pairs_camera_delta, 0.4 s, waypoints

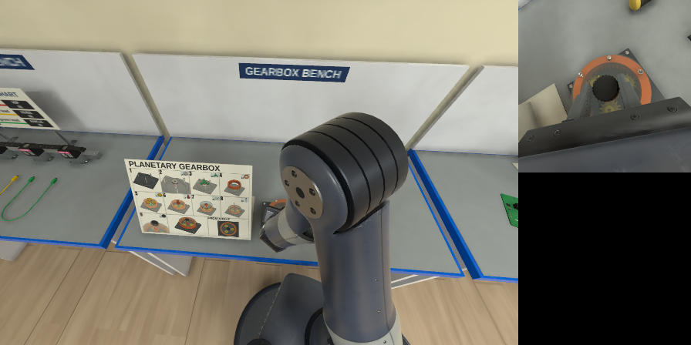R 95 140 716, 23 -7 97, 94 28 -20, 40. Base. Camera 751, 0 -61 -80

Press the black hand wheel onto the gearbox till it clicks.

position x=+1 y=+4 z=+0 rotation rx=-0.5 ry=-0.1 rz=+0.1 grip=-10 | base forward=+0 left=+0 turn_left=+0.0
